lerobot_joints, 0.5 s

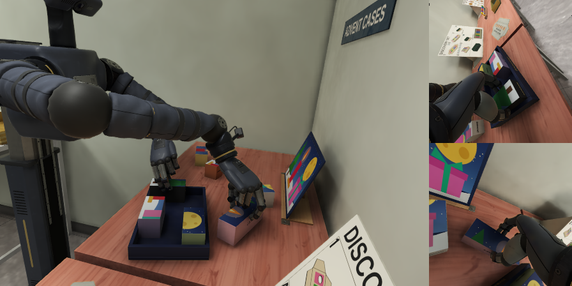R joints 89 36 -103 89 51 -76 94, 644 -218 61, 0 0 -100, 85 -53 0, 46, tips 15 15 124, 24 76 125, 6 76 125, -10 40 62, -21 40 56. L joints 56 11 -73 113 39 -75 4, 417 -123 64, 31 5 -95, -16 99 0, 46, tips 15 -15 124, 23 -76 125, 6 -76 125, -10 -43 56, -22 -42 51. Torso joints 696. Base. Camera 600 -798 418, -7 95 -31, 99 10 7
{"right_j1.pos": 89.2, "right_j2.pos": 36.0, "right_j3.pos": -102.9, "right_j4.pos": 88.8, "right_j5.pos": 51.4, "right_j6.pos": -76.3, "right_j7.pos": 94.2, "right_grip.pos": 48, "right_thumb_x.pos": 15.1, "right_thumb_y.pos": 15.3, "right_thumb_z.pos": 124.3, "right_index_x.pos": 23.8, "right_index_y.pos": 75.8, "right_index_z.pos": 125.2, "right_middle_x.pos": 6.3, "right_middle_y.pos": 76.3, "right_middle_z.pos": 124.9, "right_ring_x.pos": -9.5, "right_ring_y.pos": 39.8, "right_ring_z.pos": 61.5, "right_little_x.pos": -20.9, "right_little_y.pos": 40.5, "right_little_z.pos": 55.8, "left_j1.pos": 55.9, "left_j2.pos": 11.0, "left_j3.pos": -73.3, "left_j4.pos": 113.0, "left_j5.pos": 39.2, "left_j6.pos": -75.2, "left_j7.pos": 3.7, "left_grip.pos": 48, "left_thumb_x.pos": 14.6, "left_thumb_y.pos": -15.2, "left_thumb_z.pos": 124.4, "left_index_x.pos": 23.4, "left_index_y.pos": -75.9, "left_index_z.pos": 125.1, "left_middle_x.pos": 5.6, "left_middle_y.pos": -75.8, "left_middle_z.pos": 125.1, "left_ring_x.pos": -9.7, "left_ring_y.pos": -43.0, "left_ring_z.pos": 55.8, "left_little_x.pos": -21.8, "left_little_y.pos": -41.5, "left_little_z.pos": 50.7, "t1.pos": 696.4, "forward.pos": 0.0, "left.pos": 0.0, "turn_left.pos": 0.0}

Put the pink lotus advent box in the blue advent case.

{"right_j1.pos": 94.3, "right_j2.pos": 37.1, "right_j3.pos": -98.9, "right_j4.pos": 90.6, "right_j5.pos": 55.9, "right_j6.pos": -81.9, "right_j7.pos": 89.9, "right_grip.pos": 32, "right_thumb_x.pos": 16.0, "right_thumb_y.pos": 26.7, "right_thumb_z.pos": 122.5, "right_index_x.pos": 23.5, "right_index_y.pos": 68.9, "right_index_z.pos": 124.2, "right_middle_x.pos": 6.2, "right_middle_y.pos": 70.5, "right_middle_z.pos": 123.9, "right_ring_x.pos": -9.4, "right_ring_y.pos": 40.7, "right_ring_z.pos": 57.3, "right_little_x.pos": -21.3, "right_little_y.pos": 41.4, "right_little_z.pos": 52.1, "left_j1.pos": 56.0, "left_j2.pos": 11.0, "left_j3.pos": -73.3, "left_j4.pos": 113.1, "left_j5.pos": 39.3, "left_j6.pos": -75.3, "left_j7.pos": 3.6, "left_grip.pos": 32, "left_thumb_x.pos": 14.2, "left_thumb_y.pos": -26.5, "left_thumb_z.pos": 123.2, "left_index_x.pos": 23.2, "left_index_y.pos": -70.5, "left_index_z.pos": 124.3, "left_middle_x.pos": 5.5, "left_middle_y.pos": -70.0, "left_middle_z.pos": 123.5, "left_ring_x.pos": -9.8, "left_ring_y.pos": -43.2, "left_ring_z.pos": 55.6, "left_little_x.pos": -21.1, "left_little_y.pos": -40.7, "left_little_z.pos": 51.1, "t1.pos": 696.5, "forward.pos": 0.0, "left.pos": 0.0, "turn_left.pos": 0.0}
